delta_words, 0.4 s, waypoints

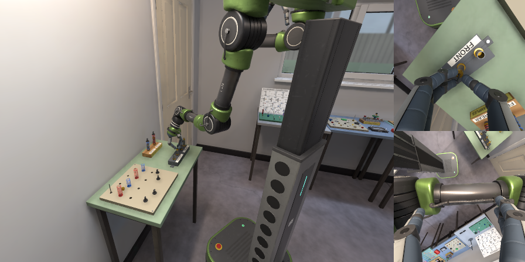R 400 -105 1110, 0 100 0, -63 0 78, 126, tips 0 -75 146, 12 74 147, -12 74 147. L -122 619 1051, 12 99 6, -90 13 -41, 7, tips 0 13 145, 12 -11 147, -12 -11 147. Base. Camera 1537, 1 43 90, 100 -2 0

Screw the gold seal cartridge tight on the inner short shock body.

R right 0 L left 3 down 1 tipnear 1 ccw 36 tipleft 1 close 7t500496500i500504500m500505500 B500500500
